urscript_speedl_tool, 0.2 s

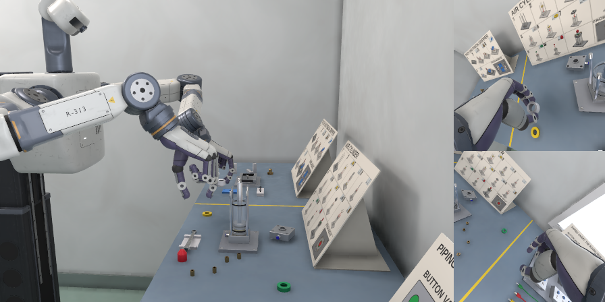R -60 244 785, 0 100 0, 100 0 8, 18, tips 16 24 124, 16 70 126, 6 44 74, -10 40 66, -22 40 59. L -22 367 1311, 0 100 -1, -92 0 -39, 21, tips 15 -27 125, 24 -63 126, 6 -63 125, -10 -43 56, -22 -42 51. Base. Camera 517, 0 20 98, 100 1 0

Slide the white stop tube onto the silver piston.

speedl(in_tool([0.000, 0.000, 0.000, 0.00, 0.00, 0.00]), a=5) # right
rq_move(207) # right
set_thumb([0.000, 0.000, 0.000]) # right
set_index([0.000, 0.000, 0.000]) # right
set_middle([0.000, 0.000, 0.000]) # right
set_ring([0.000, 0.000, 0.000]) # right
set_little([0.000, 0.000, 0.000]) # right
speedl(in_tool([0.210, 0.007, -0.112, 0.00, 0.02, 0.61]), a=5) # left
rq_move(238) # left
set_thumb([0.000, 0.000, 0.000]) # left
set_index([0.000, 0.000, 0.000]) # left
set_middle([0.000, 0.000, 0.000]) # left
set_ring([0.000, 0.000, 0.000]) # left
set_little([0.000, 0.000, 0.000]) # left
set_base([0.000, 0.000, 0.00])
